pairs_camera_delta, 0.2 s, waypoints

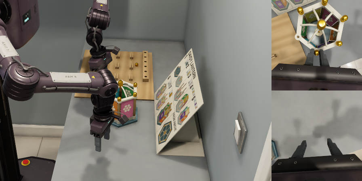R -125 195 1525, -5 82 57, -37 51 -77, 64. L -133 -42 1768, 19 87 46, -45 49 -75, 16. Base. Camera 1123, 4 -82 -57

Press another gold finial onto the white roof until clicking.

R: position x=+0 y=+0 z=+0 rotation rx=-0.1 ry=+0.0 rz=+0.0 | L: position x=+0 y=+6 z=+5 grip=-16
